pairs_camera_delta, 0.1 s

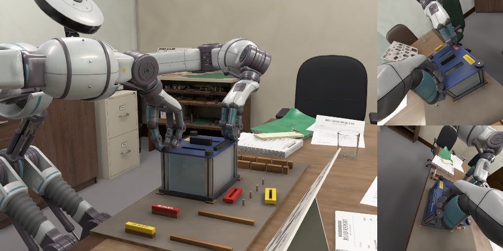R -69 48 1235, 0 98 20, 66 -15 74, 27, tips 21 35 153, 34 82 155, 9 82 155. L 142 25 1338, 1 98 21, 48 -19 86, 27, tips 21 -34 153, 34 -82 154, 9 -82 154. Base. Camera 1223, -1 -98 -21

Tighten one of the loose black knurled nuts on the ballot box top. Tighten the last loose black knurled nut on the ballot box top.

R: position x=+1 y=+1 z=+0 rotation rx=+0.5 ry=-9.2 rz=-1.7 grip=+1 thumb thumb_x=+0 thumb_y=+0 thumb_z=+0 index index_x=+0 index_y=-1 index_z=+0 middle middle_x=+0 middle_y=-1 middle_z=+0 | L: position x=+0 y=+0 z=+0 thumb thumb_x=+0 thumb_y=+0 thumb_z=+0 index index_x=+0 index_y=+0 index_z=+0 middle middle_x=+0 middle_y=+0 middle_z=+0 | base forward=+0 left=+0 turn_left=+0.0
